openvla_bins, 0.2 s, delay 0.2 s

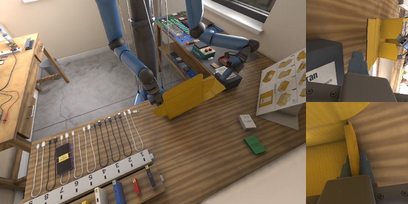R 64 49 801, 44 82 36, -88 47 2, 13. L 418 -141 834, -60 77 23, -72 -38 -59, 0. Base. Camera 688, -6 -62 -78

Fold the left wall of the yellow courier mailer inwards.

128 128 128 125 123 131 22 108 137 127 128 128 128 0 128 128 128
